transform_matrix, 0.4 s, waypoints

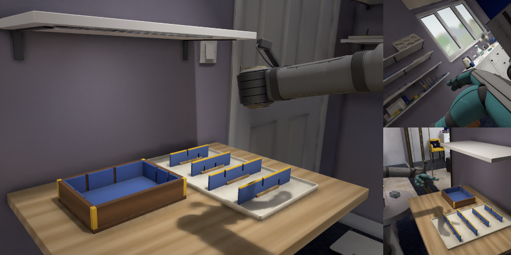R 366 -13 325, 36 -93 -2, -93 -35 13, 81, tips 13 -10 103, 18 89 104, 3 90 105. Base. Camera 136 702 360, 61 -76 -23, -78 -63 3
matrix: 0.128 -0.926 0.355 0.366 0.025 -0.355 -0.935 -0.013 0.992 0.128 -0.022 0.325; gripper: 0.081; thumb: 0.013 -0.010 0.103; index: 0.018 0.089 0.104; middle: 0.003 0.090 0.105
base: 0.000 0.000 0.000

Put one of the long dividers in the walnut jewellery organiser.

matrix: 0.128 -0.926 0.355 0.366 0.024 -0.355 -0.934 -0.013 0.992 0.128 -0.023 0.324
base: 0.038 -0.023 -0.147
